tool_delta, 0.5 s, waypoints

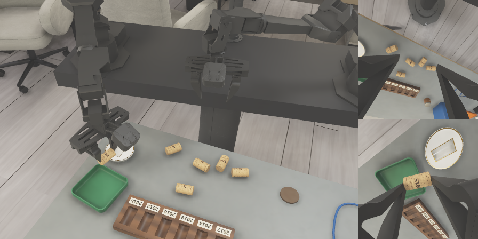R -182 601 505, 0 100 -1, 61 1 79, 43. L 94 504 618, 1 100 -5, 98 -2 -17, 66. Camera 685, 0 69 73, 100 -1 0

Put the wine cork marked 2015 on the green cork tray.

R482455521500501524496 L500500500
